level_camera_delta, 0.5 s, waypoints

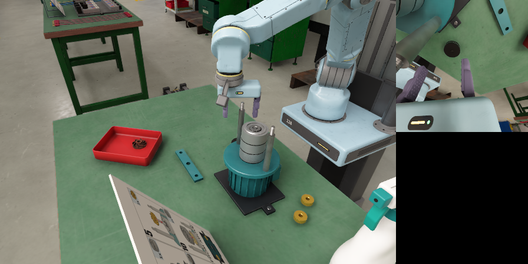R 71 375 610, 1 100 0, -100 1 3, 67. Camera 1364, -1 58 81, 100 2 0

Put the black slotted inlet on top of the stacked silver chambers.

R522616563500536500500
